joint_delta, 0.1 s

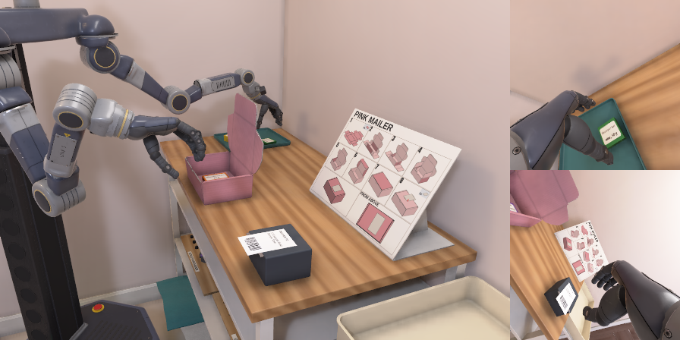R joints 7 31 15 109 39 -91 -64, 551 -216 1108, 57 0 -82, 53 76 37, 47, tips 15 16 124, 21 78 126, 4 78 126, -13 78 122, -28 81 109. L joints 50 59 -5 39 6 -60 -3, 531 686 945, 0 0 -100, -71 -70 0, 96, tips 15 9 124, 21 -101 126, 4 -103 125, -13 -103 122, -28 -102 103. Torso joints 650. Base. Camera 895 -950 1419, -23 90 -38, 97 25 0

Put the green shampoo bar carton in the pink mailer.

R500500500500500500500499t500500500i500500500m500500500l500500500 L496490499471488538520481t500488500i500509499m500512500r500512500l501506503 B500500500
